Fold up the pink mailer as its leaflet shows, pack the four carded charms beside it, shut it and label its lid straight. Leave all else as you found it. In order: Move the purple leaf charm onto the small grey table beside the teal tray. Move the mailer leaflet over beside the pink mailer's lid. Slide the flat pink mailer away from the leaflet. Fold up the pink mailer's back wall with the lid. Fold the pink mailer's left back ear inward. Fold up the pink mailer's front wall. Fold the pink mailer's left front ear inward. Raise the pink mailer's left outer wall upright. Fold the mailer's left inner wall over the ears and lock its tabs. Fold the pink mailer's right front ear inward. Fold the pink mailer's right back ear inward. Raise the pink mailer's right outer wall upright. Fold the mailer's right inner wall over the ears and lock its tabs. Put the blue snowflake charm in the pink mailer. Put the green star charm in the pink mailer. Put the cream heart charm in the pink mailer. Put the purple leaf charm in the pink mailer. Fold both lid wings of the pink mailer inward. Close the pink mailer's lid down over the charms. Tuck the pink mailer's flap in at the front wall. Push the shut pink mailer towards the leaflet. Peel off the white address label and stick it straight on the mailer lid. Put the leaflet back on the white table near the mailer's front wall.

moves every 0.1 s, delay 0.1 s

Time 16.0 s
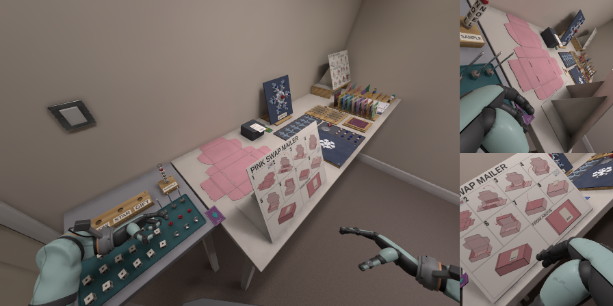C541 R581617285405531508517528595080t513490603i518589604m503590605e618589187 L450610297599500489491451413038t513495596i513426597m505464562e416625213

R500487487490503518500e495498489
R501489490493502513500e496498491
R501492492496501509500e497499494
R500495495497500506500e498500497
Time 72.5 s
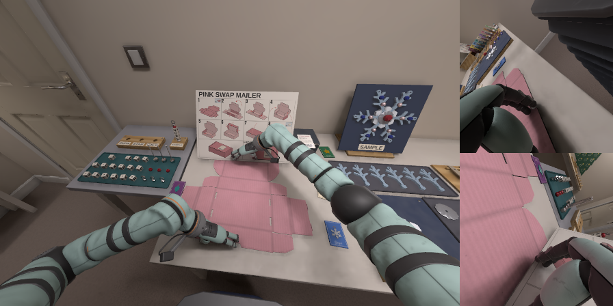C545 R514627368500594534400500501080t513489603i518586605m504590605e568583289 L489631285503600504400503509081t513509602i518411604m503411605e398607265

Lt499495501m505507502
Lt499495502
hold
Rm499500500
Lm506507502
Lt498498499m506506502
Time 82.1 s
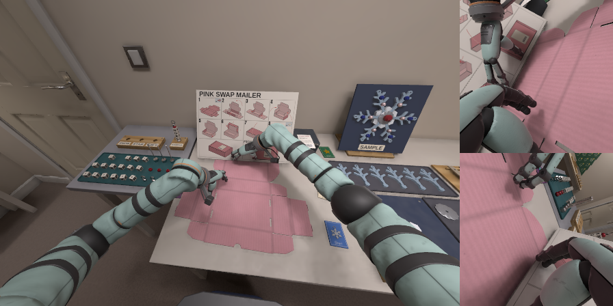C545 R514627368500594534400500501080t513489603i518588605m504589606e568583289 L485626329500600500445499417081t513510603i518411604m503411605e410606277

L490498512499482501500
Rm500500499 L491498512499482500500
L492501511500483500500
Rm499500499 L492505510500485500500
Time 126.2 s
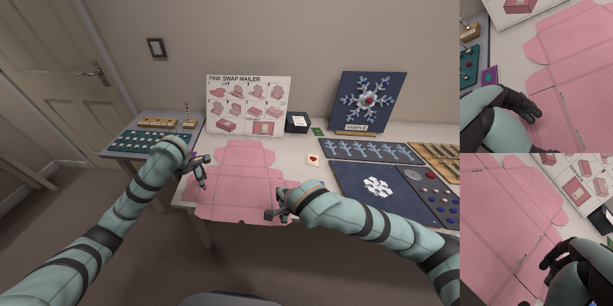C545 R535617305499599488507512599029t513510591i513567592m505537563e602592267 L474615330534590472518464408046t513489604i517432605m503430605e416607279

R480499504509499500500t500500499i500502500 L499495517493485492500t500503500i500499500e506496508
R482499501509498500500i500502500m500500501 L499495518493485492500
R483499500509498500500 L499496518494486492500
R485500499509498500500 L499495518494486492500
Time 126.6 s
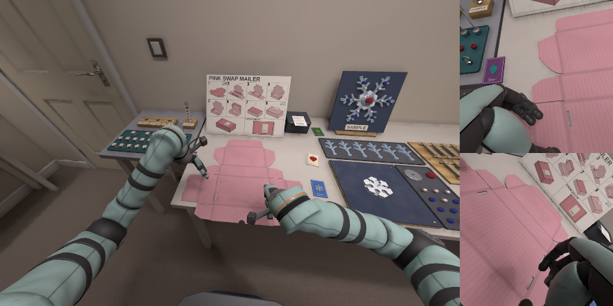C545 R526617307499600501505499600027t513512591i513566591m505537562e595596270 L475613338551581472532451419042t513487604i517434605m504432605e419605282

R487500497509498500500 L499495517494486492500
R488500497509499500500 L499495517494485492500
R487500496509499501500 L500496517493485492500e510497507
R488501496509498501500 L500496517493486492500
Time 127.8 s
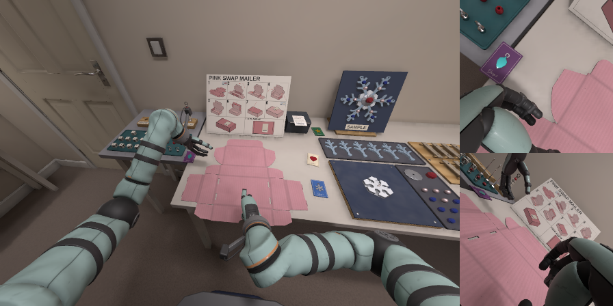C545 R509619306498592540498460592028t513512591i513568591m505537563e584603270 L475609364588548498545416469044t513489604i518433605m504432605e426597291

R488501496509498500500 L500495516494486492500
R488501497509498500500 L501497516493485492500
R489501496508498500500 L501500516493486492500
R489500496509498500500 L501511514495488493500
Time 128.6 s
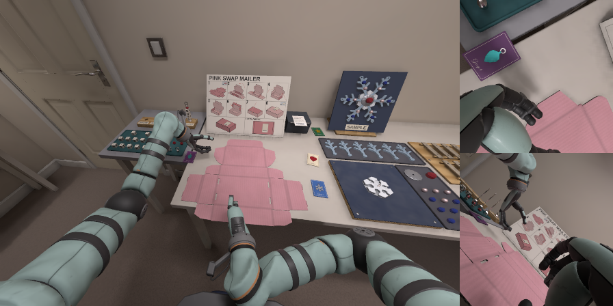C545 R499620304495579561494439579028t513512591i513568591m505537563e577604272 L476613378592531524532405499044t513489604i518433605m504432605e431594295

hold
hold
hold
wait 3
R500509497 L501502498
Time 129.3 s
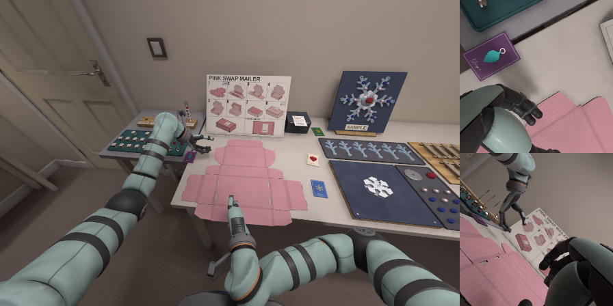C545 R499620304495579561494438579028t513512591i513568591m505537563e577604273 L476613378592531524532405499044t513489604i518433605m504432605e431594294

R500520496e500501499 L500505498
R500526498e499500500 L500506498
R501526500e499501500 L500505499
R501521501e499501500 L500504499
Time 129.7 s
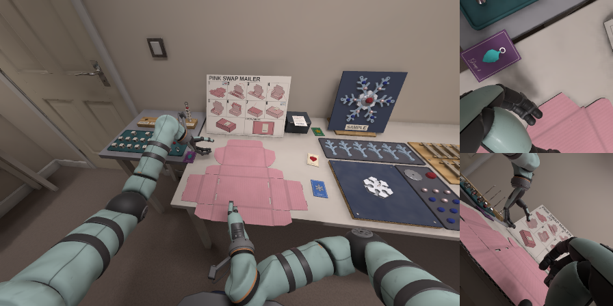C545 R499630304495579561494438578028t513512591i513568591m505537563e577605272 L476616377592531524532405499044t513489604i518433605m504432605e432595294

R501514503e499498501 L500503498
R501506509e500493506 L500502498
R502500514e501490509 L500502499
R502496512e501491508 L501502499
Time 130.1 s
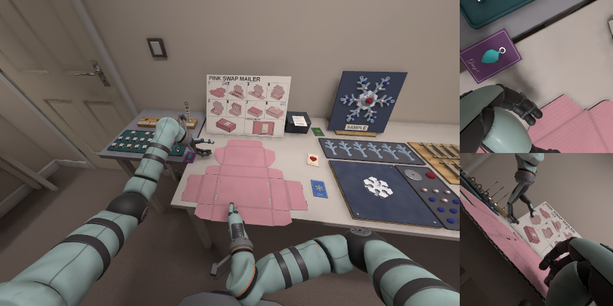C545 R500636307495579561494438578028t513512591i513568591m505537563e576604273 L475618377592531524532405499044t513489604i518433605m504432605e432596293

R501492507 L501502499
R500486502 L500502498
R500479500 L500501498
R500473499e502494504 L500502499
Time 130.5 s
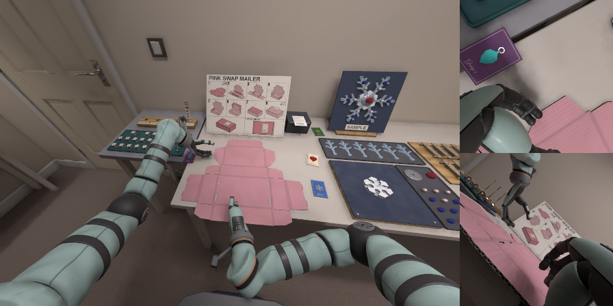C545 R500631310495579561494439579028t513511591i513568591m505537563e577601275 L475620377592531524532405499044t513489604i518433605m504432605e432596293

R501468500t499500500e501493506 L500502499
R501464501e501493506 L501502499
R501462502t499499500e499493506 L501502498
R500461503e498492506
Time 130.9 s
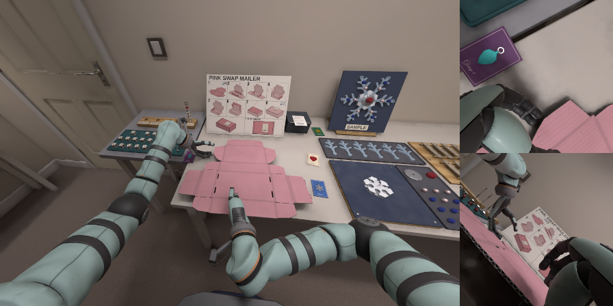C545 R500617311495579561494439579028t512511591i513568591m505537563e578599276 L476622377592531524532405499044t513489604i518433605m504432605e432597293

R500463503e497493507 L501499498
R501467503e497493506 L508498498
R501473504e497494505 L516498497
R501481503t501501499e497495504 L522497497
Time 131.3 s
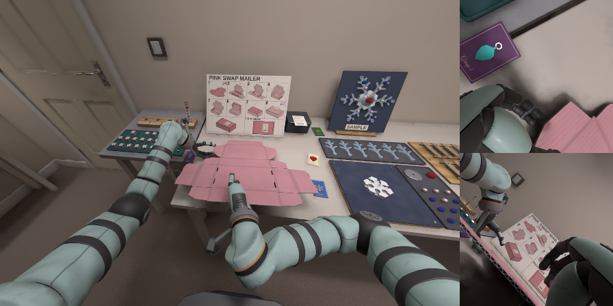C545 R500601313495579561494439579029t512510591i513568591m505537563e577596279 L479622377592531524532405499044t513489604i518433605m504432605e434597293

R501488501e498496503 L523498497
R500493500e499497502 L522498497
R500498498e500498501 L519498497
R500506497e502500500 L511498497
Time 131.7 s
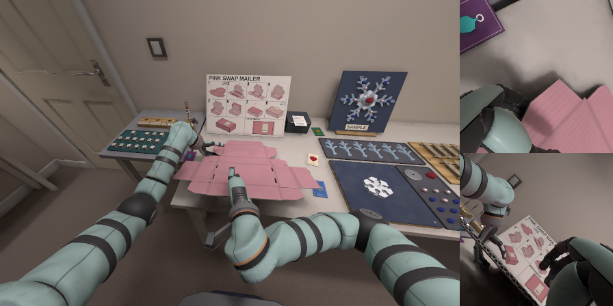C545 R500598314495579561494439579028t513512590i513568591m505537563e576595280 L487622376592531524532405499044t513489604i518433605m504432605e437597293

R500513496e503501498
R500518496t500499500e504502497
R500521495e504502497
R500525495e503503496
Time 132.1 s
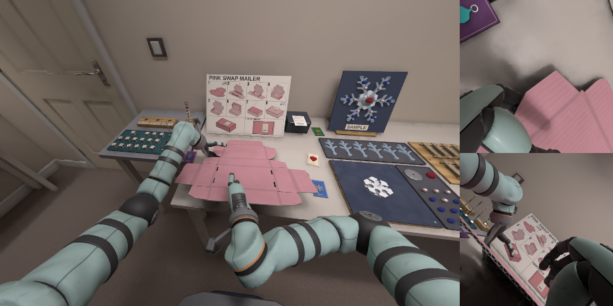C545 R500605312495579561494438578028t513511590i513568591m505537563e577596279 L489622376592531524532405499044t513489604i518433605m504432605e439597293

R500529495e503504496
R500530495e502504496
R500530496e501504496
R500529497e500503497
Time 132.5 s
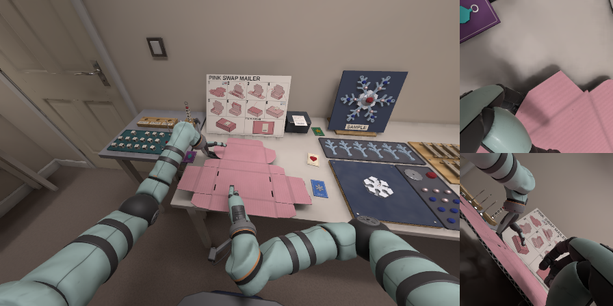C545 R500618311495579562494438578029t513511590i513568591m505537563e578599277 L489622376592531524532405499044t513489604i518433605m504432605e439597293

R500528497e499503497
R500525498e498503497
R500522499e498503498
R500516499e498502499
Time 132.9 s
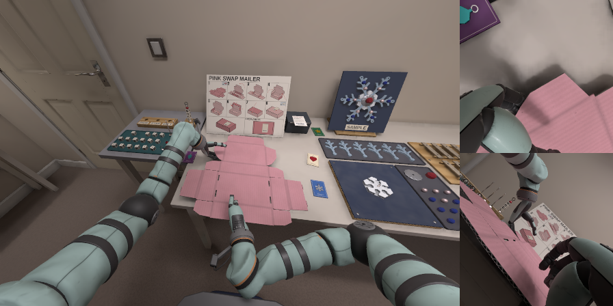C545 R500631310495579562494438578029t513511590i513568591m505537563e577601275 L489622376592531524532405499044t513489604i518432605m504432605e439597293

R500509497e499501499
R500504489e499505495
R499500481499500500500e498509492
R499494484495500499500
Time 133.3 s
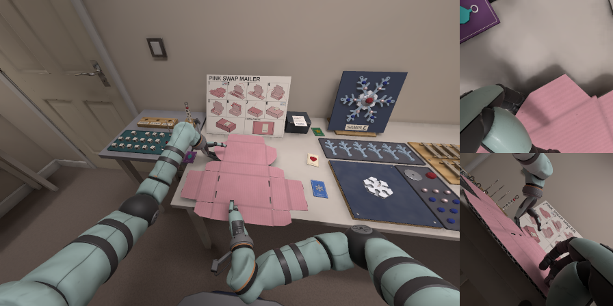C545 R500635307495579561494439579029t513511590i513568591m505537563e577603273 L489622376592531524532405499044t513489604i518432605m504432605e439597293

R499488492491500499500
R500480499487501499500
R500475502486500499500e500495505 Li501501500
R500482501491500499500e500495505
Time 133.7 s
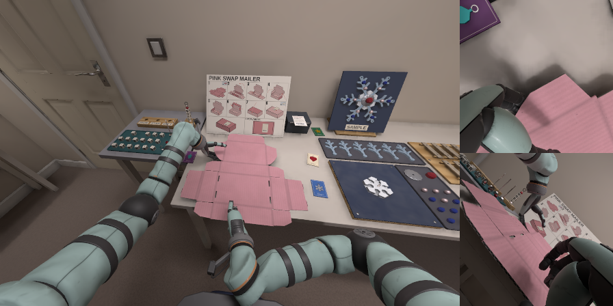C545 R499630304496588548494452587029t513511590i513568591m505537563e577605272 L489622376592531524532405499044t513489604i518432605m504432605e439597293

hold
hold
hold
R512497511494500503500 Li499500500
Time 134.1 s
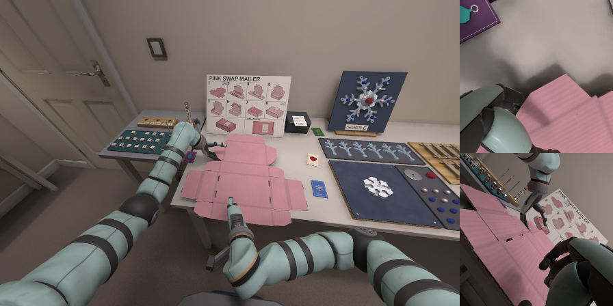C545 R499627304497590543493457590029t513511590i513568591m505537563e577604273 L489622376592531524532405499044t513489604i518433605m504432605e439597293

R525495523487501506500
R530493527484501507500e537467511
R530493528484501507500e535464509
R529493528484502506500e532466505
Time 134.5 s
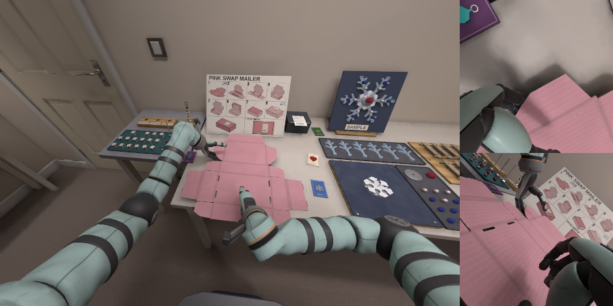C545 R511625315488597522498477597029t513511590i513568591m505537563e591591276 L489622376592531524532405499044t513489604i518433605m504432605e439597293

R528494527484502506500
R525499523486501506500
R520504519489501505500
R512509511494501503500
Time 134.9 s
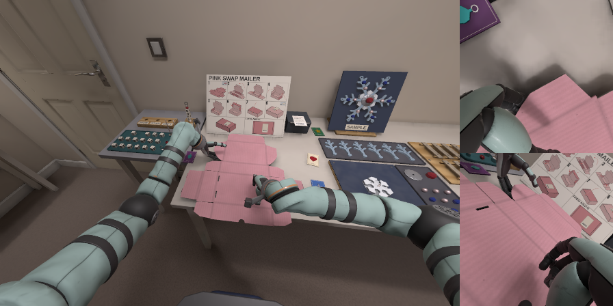C545 R521625324481598504501496600029t513511590i513568591m505537563e600583276 L489622376592531524532405499044t513489604i517433605m504432605e439597293

R504513503498500501500
R501514499
R500512498
R499511499
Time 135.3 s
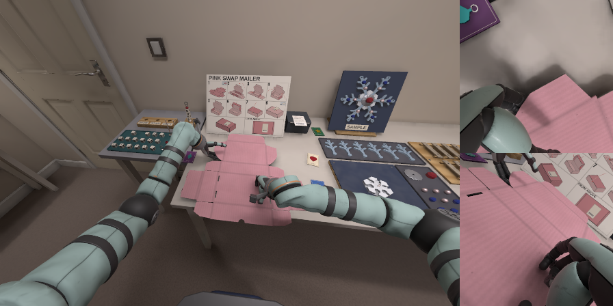C545 R523631326479598500501500600029t513511590i513568591m505537563e601583274 L489622376592531524532405499044t513489604i517433605m504432605e439597293

R499510499
R500510499
R500511498
R500511499 Li501501500m500502500
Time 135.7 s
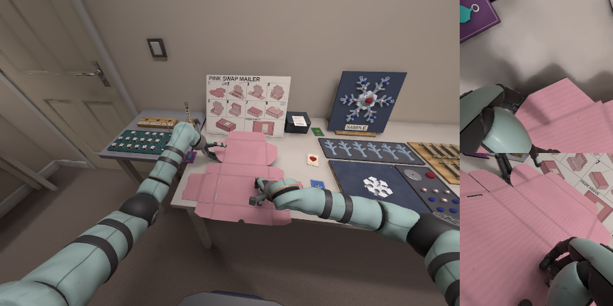C545 R523634327479598500501500600028t514512590i513568591m505537563e601586274 L489622376592531524532405499045t513489604i517432605m504431605e439598294

Lm500503500
Rt499499501
Rt499498501 Lm500504499
Ri499499501 L501497500500501501500t500503500i500497500m500500499
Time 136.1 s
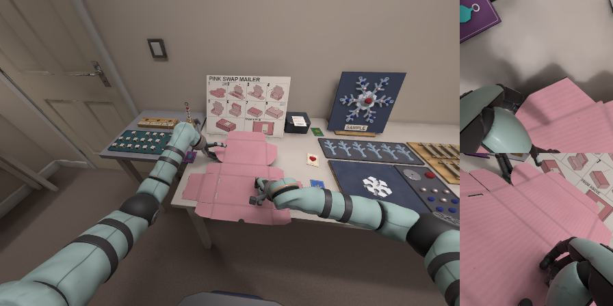C545 R523634327479598499500501600028t514512590i513568591m505537563e601586275 L489622377592531524532405499045t513489604i518433605m504431606e439597294

L503490501504506503500t500509500i500490500m499494499
Rt498498500 L505481502509512504500i499489500m499492500
L504476499511514505500i499491500m499493500
Rt498498501 L503475495512513505500i499496500
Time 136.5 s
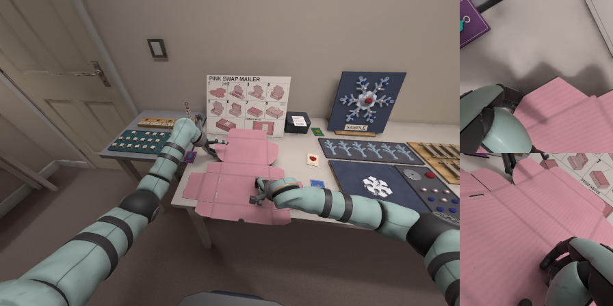C545 R523634327479598499501501600028t514512590i513568591m505537563e601585275 L490617377593533516535407487061t513496604i518422605m503423605e439596295

Ri499499502 L501477491512513505500i500499500m500499500e498502498
Rt497497501 L500480488512514504500i501501500m501501500
L500483487511515503500i501503500m501503500
L500486487511515503500i501504501m501505500
